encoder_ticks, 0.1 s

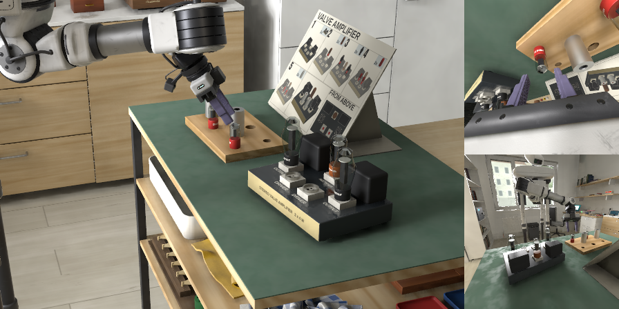R joints 33 102 -104 128 -120 86 -62, 686 144 107, 52 -17 -84, 31 95 0, 47. Torso joints 640. Base. Camera 262 -1538 773, 23 89 -41, 97 -25 0
2420,3206,867,3503,688,3028,1339,47,640,0,0,2048

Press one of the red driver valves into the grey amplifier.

2418,3189,840,3483,657,3007,1337,47,640,0,0,2048
